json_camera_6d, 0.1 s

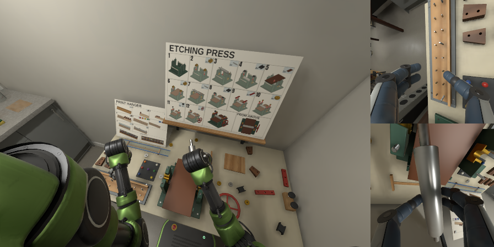R 46 204 738, -26 30 92, -96 3 -28, 31, tips 0 -25 144, 12 23 146, -12 23 146. L -369 275 759, -39 83 40, 33 -28 90, 43, tips 0 31 145, 12 -30 146, -12 -30 146. Base. Camera 1775, 0 -64 -77
{"right": {"position": [0.046, 0.204, 0.738], "rotation": [0.115, 0.953, -0.279, -0.959, 0.033, -0.283], "gripper": 0.031, "thumb": [0.000, -0.025, 0.144], "index": [0.012, 0.023, 0.146], "middle": [-0.012, 0.023, 0.146]}, "left": {"position": [-0.369, 0.275, 0.759], "rotation": [-0.860, -0.483, 0.166, 0.332, -0.281, 0.901], "gripper": 0.043, "thumb": [0.000, 0.031, 0.145], "index": [0.012, -0.030, 0.146], "middle": [-0.012, -0.030, 0.146]}, "base": [0.000, 0.000, 0.000]}

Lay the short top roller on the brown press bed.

{"right": {"position": [0.020, 0.212, 0.712], "rotation": [0.499, 0.815, -0.296, -0.848, 0.388, -0.361], "gripper": 0.016, "thumb": [0.000, 0.007, 0.130], "index": [0.012, -0.002, 0.135], "middle": [-0.012, -0.002, 0.136]}, "left": {"position": [-0.369, 0.275, 0.759], "rotation": [-0.860, -0.482, 0.166, 0.332, -0.282, 0.900], "gripper": 0.044, "thumb": [0.000, 0.030, 0.145], "index": [0.012, -0.030, 0.146], "middle": [-0.012, -0.030, 0.146]}, "base": [0.000, 0.000, 0.000]}
